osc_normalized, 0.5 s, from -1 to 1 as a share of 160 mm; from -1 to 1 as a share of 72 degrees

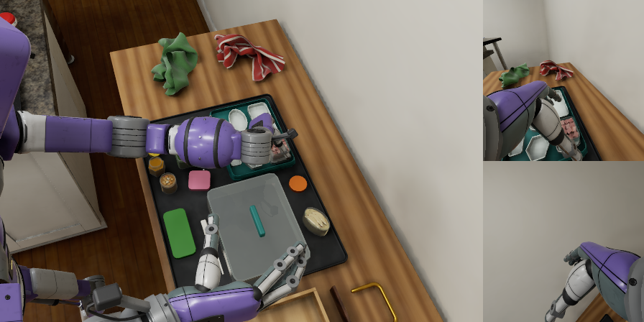R 461 -208 1378, 65 75 -13, 76 -64 7, 96, tips 15 -12 123, 21 106 124, 4 106 125, -13 107 122. L 698 190 956, 52 1 -85, 0 -100 -1, 71, tips 15 12 123, 16 -105 124, 7 -44 74, -10 -40 66. Base. Camera 361 -394 1897, 20 49 -85, 95 -32 4

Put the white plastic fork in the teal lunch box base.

[0.000, 0.000, 0.000, 0.000, 0.000, 0.000, -1.00, 0.000, 0.000, 0.000, 0.000, 0.000, 0.000, 0.000, 0.000, 0.000, 0.000, 0.000, 0.000, -0.328, -0.251, 0.178, -0.006, -0.009, -0.147, 0.18, 0.001, -0.119, 0.002, 0.000, 0.138, 0.003, 0.000, 0.000, 0.000, 0.000, 0.000, 0.000, 0.000, 0.000, 0.000]
